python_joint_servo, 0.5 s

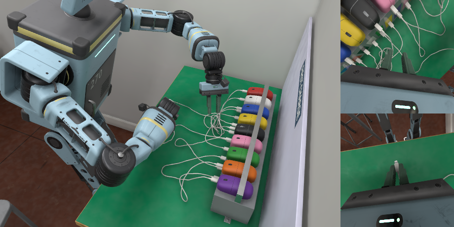R joints 82 29 -90 109 91 -88 -96, 298 -81 82, -41 3 -91, 7 100 0, 11. L joints 95 33 -89 91 85 -62 -10, 544 82 161, 17 -38 -91, -92 -38 -1, 26. Torso joints 485. Base. Camera 555 -798 917, -16 72 -67, 97 24 3
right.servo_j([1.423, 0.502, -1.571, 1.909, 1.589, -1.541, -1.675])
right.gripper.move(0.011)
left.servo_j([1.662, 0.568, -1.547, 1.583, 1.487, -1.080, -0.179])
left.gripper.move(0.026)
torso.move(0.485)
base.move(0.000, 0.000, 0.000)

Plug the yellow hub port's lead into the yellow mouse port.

right.servo_j([1.410, 0.576, -1.493, 1.906, 1.603, -1.456, -1.403])
right.gripper.move(0.000)
left.servo_j([1.635, 0.665, -1.527, 1.642, 1.654, -1.152, -0.652])
